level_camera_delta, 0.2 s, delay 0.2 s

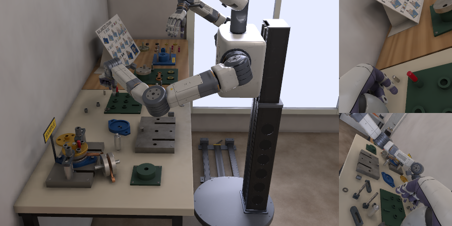R 39 561 1875, -11 95 -28, -36 -30 -88, 96, tips 15 -12 123, 21 106 124, 4 106 125, -13 107 122, -28 104 102. L -297 771 1641, -5 99 14, 41 15 -90, 27, tips 15 -18 124, 15 -76 125, 7 -43 74, -10 -40 66, -22 -39 60. Camera 842, -1 48 88, 100 1 0

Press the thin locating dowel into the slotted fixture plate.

R500500500500500500500t500500500 L449507584505458504501t500500500m500500499r500500500l500500500
